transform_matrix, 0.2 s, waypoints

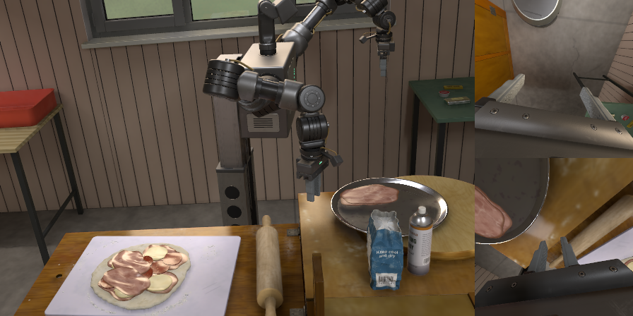R 256 -595 209, 0 -1 -100, -38 -93 1, 27. L 478 296 308, 0 0 -100, 0 100 0, 110. Base. Camera 378 -1934 978, -22 88 -43, 98 20 -9
right matrix: 0.926 -0.379 -0.003 0.256 -0.379 -0.926 -0.006 -0.595 -0.001 0.006 -1.000 0.209; gripper: 0.027
left matrix: -1.000 0.000 0.001 0.478 0.000 1.000 0.001 0.296 -0.001 0.001 -1.000 0.308; gripper: 0.110
base: 0.000 0.000 0.000

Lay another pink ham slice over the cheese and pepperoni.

right matrix: 0.937 -0.348 0.007 0.316 -0.348 -0.937 0.005 -0.554 0.005 -0.008 -1.000 0.202
left matrix: -1.000 0.000 0.000 0.478 0.000 1.000 -0.001 0.296 0.000 -0.001 -1.000 0.308
